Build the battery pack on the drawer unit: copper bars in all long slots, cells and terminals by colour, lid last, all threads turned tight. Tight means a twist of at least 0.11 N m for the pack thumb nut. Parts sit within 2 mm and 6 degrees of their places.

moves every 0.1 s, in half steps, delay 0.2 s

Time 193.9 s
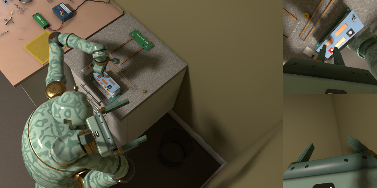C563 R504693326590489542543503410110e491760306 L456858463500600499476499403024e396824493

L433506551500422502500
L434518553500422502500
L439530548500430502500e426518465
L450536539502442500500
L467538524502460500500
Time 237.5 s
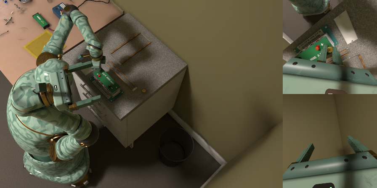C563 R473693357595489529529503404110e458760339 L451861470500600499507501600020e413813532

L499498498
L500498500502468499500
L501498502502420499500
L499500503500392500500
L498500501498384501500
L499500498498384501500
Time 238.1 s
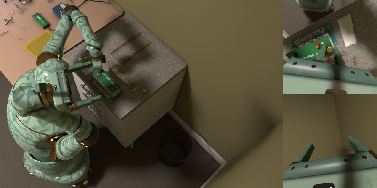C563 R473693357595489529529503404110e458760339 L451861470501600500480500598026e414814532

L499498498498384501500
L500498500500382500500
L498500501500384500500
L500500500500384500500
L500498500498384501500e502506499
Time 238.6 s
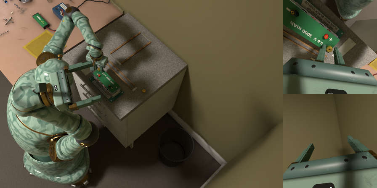C563 R473693357595489529529503404110e458760339 L451861471500600500404500528026e415817532

L499500498498382501500
L497500499500382500500
L498498501500384500500
L500498500500384500500
L500500500500382500500
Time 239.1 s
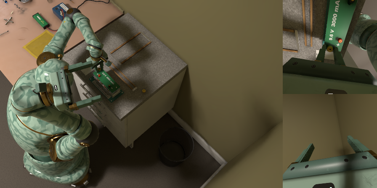C563 R473693357595489529529503404110e457760339 L451861470500600500431500428026e416820532

L500500500500382500500
L497500499498384501500
L497500499498384501500
L500498500500384500500
L500498500500384500500
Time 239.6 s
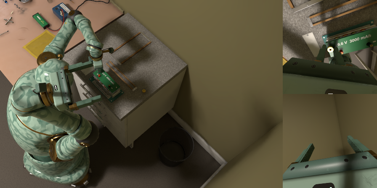C563 R473693357595489529529503404110e457760339 L451861471500600499532499405026e418825532

L499500498500384500500
L497500499500384500500
L498500501498384501500
L500500500498384501500
L500498500499382503500
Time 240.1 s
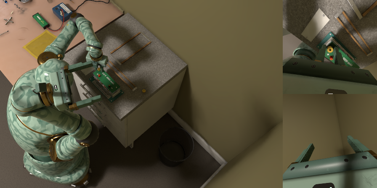C563 R473693357595489529529503404110e457760339 L451861470501600500599499483026e420829531

L499498498501384502489
L499500498500414500500
L498500501500460500500
L498500501500520500500
L498500501500578500496
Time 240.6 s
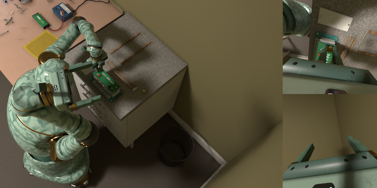C563 R473693357595489529529503404110e457760339 L451861470500600500567500574018e422835530

L498500501500610500500
L498500501502618499500
L497500499502618499500
L497500499502618499500
L496500499502618499500
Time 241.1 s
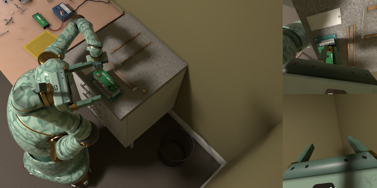C563 R473693357595489529529503404110e457760339 L451861471500600499598500519018e420831531

L496500499500620500500
L496500499500620500500
L496500499502620499500
L494500500502620499500
L494500500503618501500
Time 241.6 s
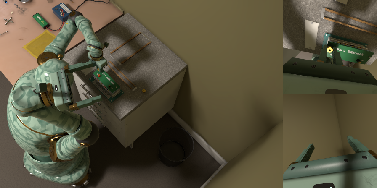C563 R473693357595489529529504404110e457760339 L452861470501600499562499422018e418826532

L494500502503618501500
L494500502501618502500
L494500502501620502500
L494500502503620501500
L495500504502618499500
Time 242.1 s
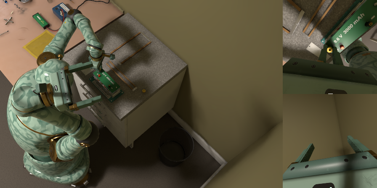C563 R473693357595489529529504404110e457760339 L452861470501600499459500409018e417821532

L495500504502618499500
L495500504503618501500
L495500504503618501500
L497500505502618499500
L497500505502620499500
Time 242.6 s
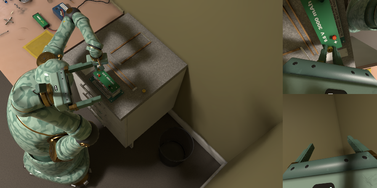C563 R473693357595489529529504404110e457760339 L452861470501600499400501494018e415818532

L497500505502620499500
L497500505502618499500
L497500505502618499500e493482498
L499500503502618499500
L499500503502588499500
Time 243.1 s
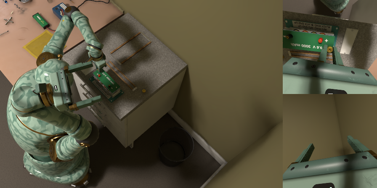C563 R473693357595489529529504404110e457760339 L451861470500600499449501586018e414816532

L499500503502542499500
hold
hold
L498500501500500500500
hold
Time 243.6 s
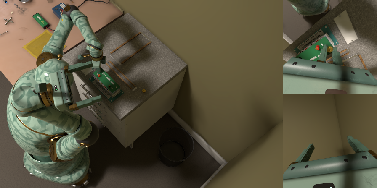C563 R473693357595489529529504404110e457760339 L451861470500600499508501600018e413813532

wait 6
L500500500500500500510
L500500500500500500508
hold
hold
L497498499500498500500
L498498501502466499500
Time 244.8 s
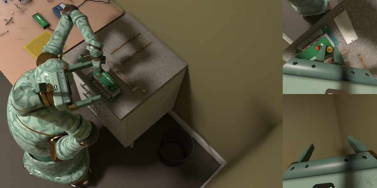C563 R473693357595489529529503404110e457760339 L451861470500600499508501600026e413813532

L499498503500418500500
L498500501500392500500
L500500500500384500500
L500500500500384500500
L498500501498382501500
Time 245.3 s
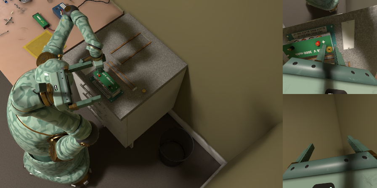C563 R473693357595489529529503404110e457760339 L451861471500600500459500591026e414815532

L500498500498382501500
L499498498500382500500
L499500498500382500500
L498500501500384500500e502506499
L498500501498384501500
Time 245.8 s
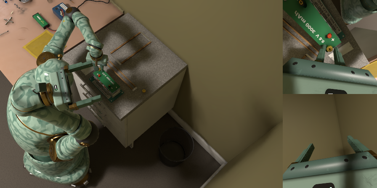C563 R473693357595489529529503404110e457760339 L451861471500600500400500506026e415818532

L499498498500384500500
L500498500500384500500
L500500500500382500500
L498500501500382500500
L499500498500384500500
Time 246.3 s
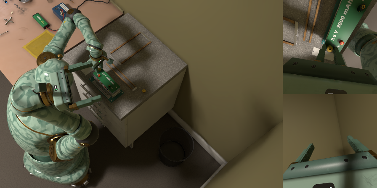C563 R473693357595489529529503404110e457760339 L451861470500600500448500415026e417821532

L499498498500384500500
L500498500500382500500
L498500501500382500500
L498500501500382500500
L499500498498384501500
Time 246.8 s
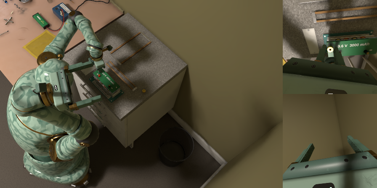C563 R473693357595489529529503404110e457760339 L451861471500600500552500415026e418825532

L499500498498384501500
L498500501500384500500
L498498501500384500500
L499498498500382500500
L499500498500384500484
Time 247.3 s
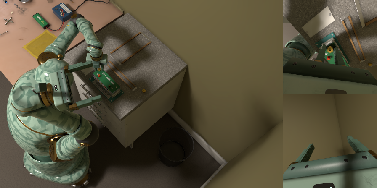C563 R473693357595489529529503404110e457760339 L451861471500600499600500507026e420831531

L500500500498418501500
L498500501498466501500
L498500501500492500500
L498500501501502502500
L498500501501536502500
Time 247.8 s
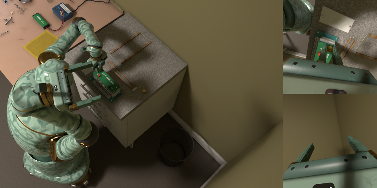C563 R473693357595489529529504404110e457760339 L451861470501600499564500577018e422836530

L498500501502582499500
L498500501502610499500
L498500501502618499500
L498500501502618499500
L498500501502618499500
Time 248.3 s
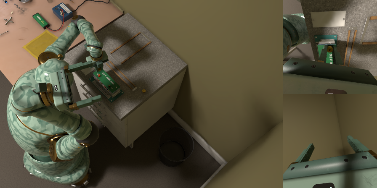C563 R473693357595489529529503404110e457760339 L451861470500600499593500537018e421832531

L496500499502618499500
L496500499500618500500
L496500499500620500500
L496500501502620499500
L496500501502618499500
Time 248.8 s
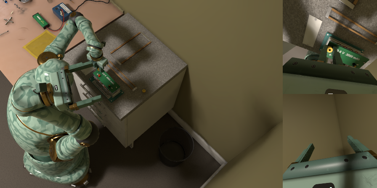C563 R473693357595489529529504404110e457760339 L452861470501600499576499435018e419826532

L494500502503618501500
L494500502503620501500
L494500502503618501500
L494500502500618500500
L495500504500618500500
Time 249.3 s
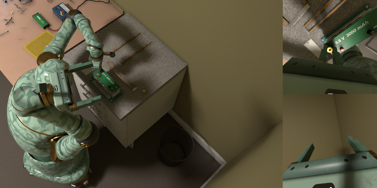C563 R473693357595489529529504404110e457760339 L452861470501600500477500403018e417822532

L495500504502620499500
L495500504504618501500
L495500504503618501500
L497500503502618499500
L497500503502618499500
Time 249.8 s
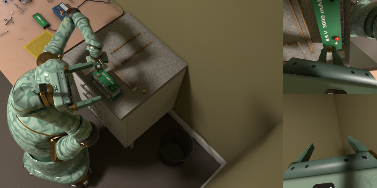C563 R473693357595489529529504404110e457760339 L452861470501600499403500475018e416819532

L497500503502620499500
L497500503502620499500
L497500503502618499500
L497500503502618499500e493480498
L497500503502616499500
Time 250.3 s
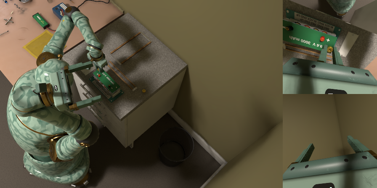C563 R473693357595489529529504404110e457760339 L451861470500600499433501575018e414816532

L497500503502584499500
L499500503502538499500
hold
hold
L500500500500500500500
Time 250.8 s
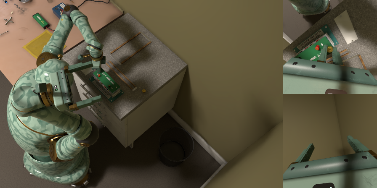C563 R473693357595489529529504404110e457760339 L451861470500600499508501600018e413813532

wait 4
L498500501500500500510
L498500501500500500508
hold
hold
L500498500500474500500
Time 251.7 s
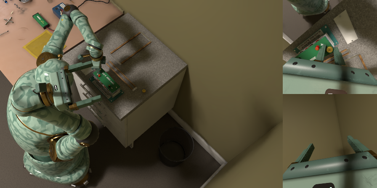C563 R473693357595489529529503404110e457760339 L451861470500600499508501600028e413813532

L498498501500428500500
L498500501501396502500
L498500501501386502500
L500498500500384500500
L500498500499384498500
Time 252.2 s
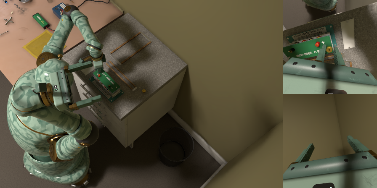C563 R473693357595489529529503404110e457760339 L451861470500600500464500593026e414814532

L500500500500382500500
L500500500498382501500
L497500499498382501500e500504500
L497500499500384500500
L500498500500384500500
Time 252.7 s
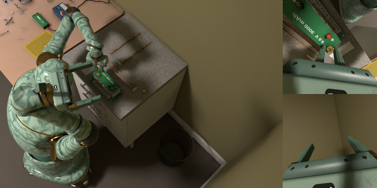C563 R473693357595489529529503404110e457760339 L451861471500600500401500511026e415818532

L500498500500384500500
L500500500500382500500
L499500498500384500500
L497500499500384500500
L498498501500384500500
